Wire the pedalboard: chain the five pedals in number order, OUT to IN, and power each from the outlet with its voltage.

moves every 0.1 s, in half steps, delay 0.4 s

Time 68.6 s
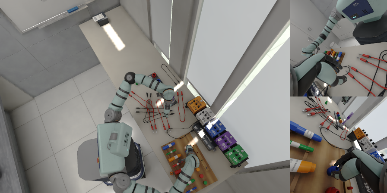C564 R546865307500600500513500599010t512527605i518551606m503548605e502835227 L508834372500600500506500600020t513477604i518444605m503444605e445783422

R420446435t502511497i499491497m500498499
R407478424
R401494419
R401504419
R410530427
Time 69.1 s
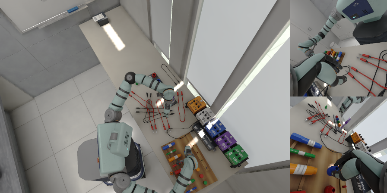C564 R540852302501600500513500599008t512528605i518551606m503548605e501828220 L508834372500600500506501600020t513477604i518444605m503444605e445783422

R423558438
R453568463
R482564486
R497544497
R500520500
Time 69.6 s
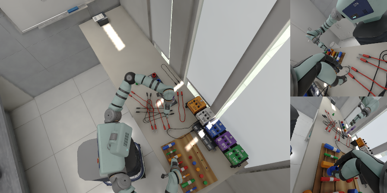C564 R515852282501600500513500599008t512529605i518550606m503548605e483823194 L508834372500600500506500600020t513477604i518444605m503444605e445783422

R498504501
hold
hold
hold
hold
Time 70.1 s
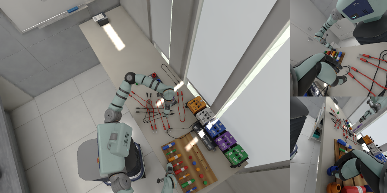C564 R509866277500600500513500599008t512529605i518550606m503548605e476827188 L508834372500600500506500600020t513477604i518444605m503444605e445783422

hold
Rt501506499i499495499m500499500
Rt500499500i500499500m500501500
Ri500501500
Rt500499500i500502500m500502500
Rt500499500i500502500m500503500
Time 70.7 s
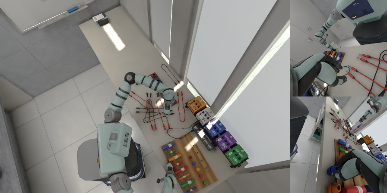C564 R509866277500600500513500599008t512529605i518550606m503548605e476827188 L508834372500600500506500600020t513477604i518444605m503444605e445783422

R498492501t500498500i500503500m500503500
R498476501t501492499i500507499m500508500
R502456501t501499499i500501499m500502500
R526440512t501495500i500504500m500506501
R556434524
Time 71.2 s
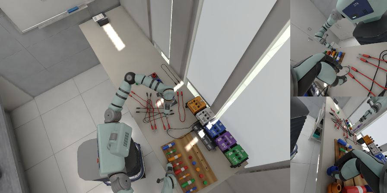C564 R509866277500600500513500599013t512526605i518553606m503550605e476827188 L508834372500600500506500600020t513477604i518444605m503444605e445783422

R580452534t500497500i500503500m500504500
R596476540
R601490543
R601494543
R601500543
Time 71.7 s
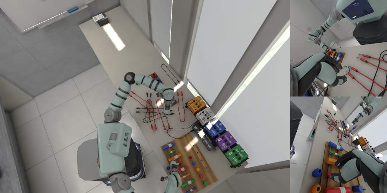C564 R518853280500600500513500599025t513520605i518558606m503558606e481824193 L508834372500600500506500600020t513477604i518444605m503444605e445783422

R596508540
R570512528
R540510516
R516506506
hold
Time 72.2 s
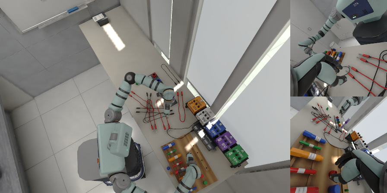C564 R546852292499600500512500599027t513519604i518559605m503559605e498827214 L508834372500600500506500600020t513477604i518444605m503444605e445783422

hold
hold
R486508502
R476518503
R479530500
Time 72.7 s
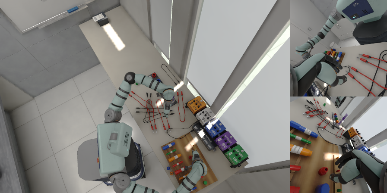C564 R554854296500600500512500599027t513519604i518559605m503559605e502829224 L508834372500600500506500600020t513477604i518444605m503444605e445783422

R487538499
R494534500
R498524499t500503500i500497500m500498500
R498512499t500505500i500495500m500495500
Ri500495500
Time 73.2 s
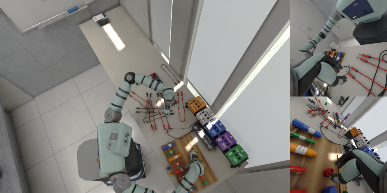C564 R551860296500600500513500599027t513519604i518559605m503559605e501831221 L508834372500600500506500600020t513477604i518444605m503444605e445783422

Rt500504500i500495500m500495500
R498496501t500504500i500495500m500495500
Ri500495500m500495500
Rt500504500i500494500m500495500
Rt500499500i500497500m501500500
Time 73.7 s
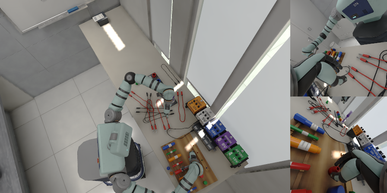C564 R550865296500600500513500599018t513524604i518555605m503554605e500835221 L508834372500600500506500600020t513477604i518444605m503444605e445783422

Rt500504499i499497499m500500499
Rt501509497i499496498m500498499
Rt501511497
R498494499t501506498i500497498m500498499
R498476499t501506499
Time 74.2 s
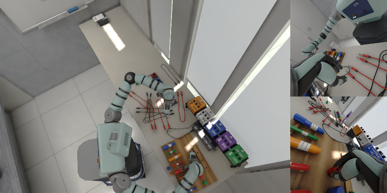C564 R550865296500600500513500599012t513525605i518549606m503550605e500835221 L508834372500600500506500600020t513477604i518444605m503444605e445783422

R491454498i500496499
R462432492m501497499
R429424484t500506498
R400446478t500507498i499495498
R383478474t500508497i499494498m500496499
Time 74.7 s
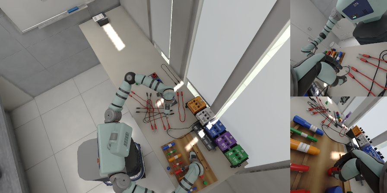C564 R550861296500600500513500599009t513528604i518549605m503550605e500834221 L508834372500600500506500600020t513477604i518444605m503444605e445783422

R376494472t500509497
R378502471
R387530475m500496498
R405558478
R442568487
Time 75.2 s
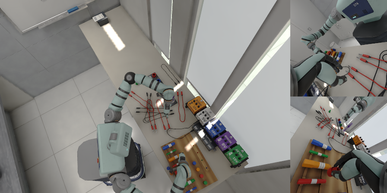C564 R527849291501600500513500599008t513528604i517548605m504550605e494826207 L508834372500600500506500600020t513477604i518444605m503444605e445783422

R478564496
R494542500t500507498i500495499m500497499
R496518501t500506499i500497499
R496504501
Rt500506498
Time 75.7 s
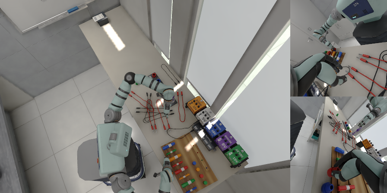C564 R504862285501600500513500599008t513528604i517548605m503549605e482826193 L508834372500600500506500600020t513477604i518444605m503444605e445783422

Rm501498499
hold
hold
hold
R498498499t500503499i500498499m500499499
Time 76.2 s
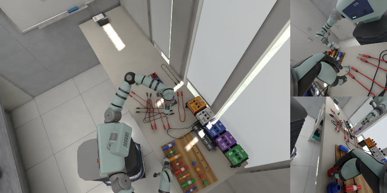C564 R504866285500600500513500599008t513528604i518548605m503549605e481829193 L508834372500600500506500600020t513477604i518444605m503444605e445783422

Rt500500501i500499500m499500500
Rt500499500i500501500m500501500
Rt500499500i500502500m500502500
Rt500498499i500503500m500503500
R498492501t500497500i500503500m500503500
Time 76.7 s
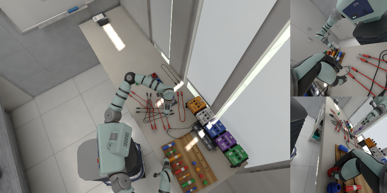C564 R504866285500600500513500599009t513527604i518549605m503550605e481829193 L508834372500600500506500600020t513477604i518444605m503444605e445783422

R498474501t500494500i500507500m500506500
R504454499t500498500i500504500m500503500
R537438500t500494500i500509500m500508500
R575434500t500494500i500508500m500507500
R603454499
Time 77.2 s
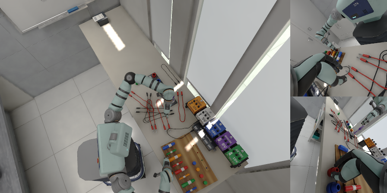C564 R504865285500600500513500599016t513524604i518552605m503553605e481829193 L508834372500600500506500600020t513477604i518444605m503444605e445783422

R617478497
R621492496
R622496498
R622498498
R615502497
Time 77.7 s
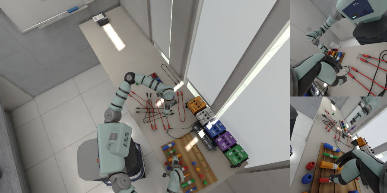C564 R522852285499600500512500599033t512517604i518563605m503562605e487824198 L508834372500600500506500600020t513477604i518444605m503444605e445783422

R584504498499500496500
R549506499
R520502499
hold
hold
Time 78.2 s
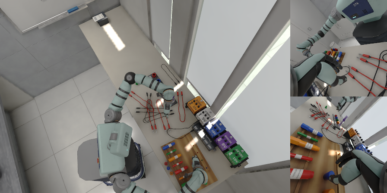C564 R555852285499600500512500599034t512516604i518563605m503563605e499827216 L508834372500600500506500600020t513477604i518444605m503444605e445783422

hold
R488508501
R476520503
R478532502
R487538499
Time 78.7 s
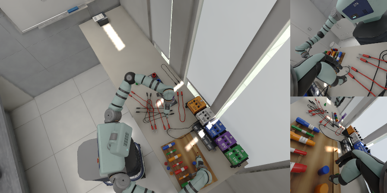C564 R559853285500600500512500599034t512516604i518563605m503563605e501827221 L508834372500600500506500600020t513477604i518444605m503444605e445783422

R494534500
R496524501t500503500i500498500m500498500
R498510501502500499500t500505500i500495500m500496500
Rt500505500
R498498499t500504500i500495500m500496500
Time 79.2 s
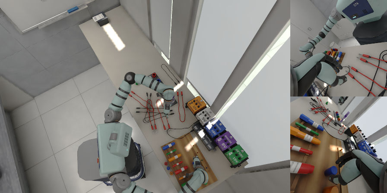C564 R556861285500600500512500599034t512516604i518563605m503563605e499831217 L508834372500600500506500600020t513477604i518444605m503444605e445783422

R498498499498500501500t500504500i500495500m500496500
Ri500495500m500496500
Rt500503500i500495500m500496500
Rt500499500i499500500m500496500
Rt500501500i500499500m500501500
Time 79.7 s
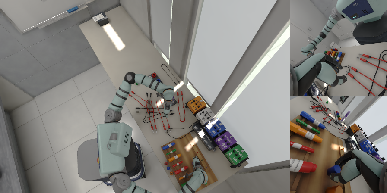C564 R556863285500600501512499599024t513521604i518558605m503558605e499833217 L508834372500600500506500600020t513477604i518444605m503444605e445783422

Rt501505499i500497499m501500500
Rt501510497i500494498m500499499
R498492501t501508498m500498499
R496474501m500497499
R492454500t500507499
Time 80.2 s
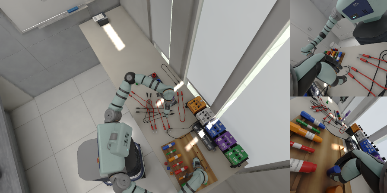C564 R556863285500600500512500599021t513521605i518555606m503555605e499833217 L508834372500600500506500600020t513477604i518444605m503444605e445783422

R468432505
R439422511t501508498
R409442515t501509498i500494499
R387472519t501510497m500497499
R377490519i499493498
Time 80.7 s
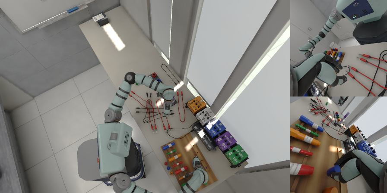C564 R554857285500600500512500599018t513523604i518554605m503555605e499831217 L508834372500600500506500600020t513477604i518444605m503444605e445783422

R375496520502500501500i499493498
R375502522
R377508521
R395534518
R421560513
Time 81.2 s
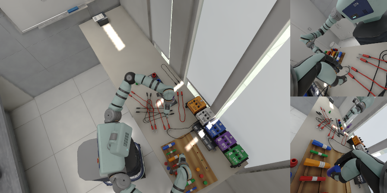C564 R527847290501600500513500599018t513524604i518554605m503555605e493824206 L508834372500600500506500600020t513477604i518444605m503444605e445783422

R454570506
R482564503
R496542501
R498518501
R498504499
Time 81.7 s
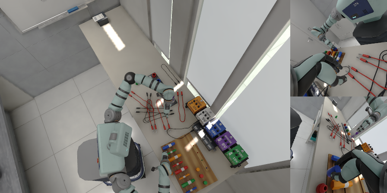C564 R501857294501600500513499599018t513524604i518554605m503555605e488825200 L508834372500600500506500600020t513477604i518444605m503444605e445783422

hold
hold
Rt501507498i500495498
Rt500502500i500498500m500499500
Rt500499500i500501500m500501500
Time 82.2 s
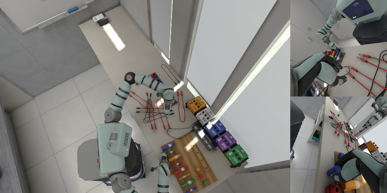C564 R500865294500600501513499599018t513524604i518554605m503555605e487831199 L508834372500600500506500600020t513477604i518444605m503444605e445783422

Rt500499500i500501500m500502500
R498496501t500499500i500502500m500502500
R498492501t500498500i500503500m500503500
R498474501t500495500i500507500m500505500
R503454497t500498500i500503500m500502500
R534442489t500496500i500505500m500504500
